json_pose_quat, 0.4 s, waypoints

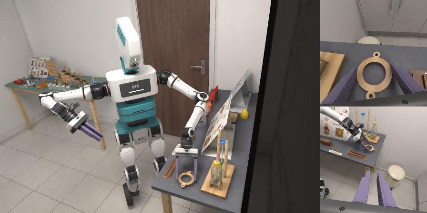R 430 -285 317, 41 65 -65, 85 -53 0, 18. L 624 125 26, 56 -32 -76, -50 -87 0, 90. Base. Camera 1467 -234 987, -85 25 -47, 33 94 -9
{"right": {"position": [0.430, -0.285, 0.317], "rotation": [0.203, -0.794, -0.438, -0.369], "gripper": 0.018}, "left": {"position": [0.624, 0.125, 0.026], "rotation": [0.089, 0.907, -0.243, 0.332], "gripper": 0.090}, "base": [0.000, 0.000, 0.000]}

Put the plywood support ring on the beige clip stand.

{"right": {"position": [0.429, -0.285, 0.317], "rotation": [0.203, -0.794, -0.437, -0.370]}, "left": {"position": [0.626, 0.145, 0.106], "rotation": [0.060, 0.912, -0.182, 0.364], "gripper": 0.083}}
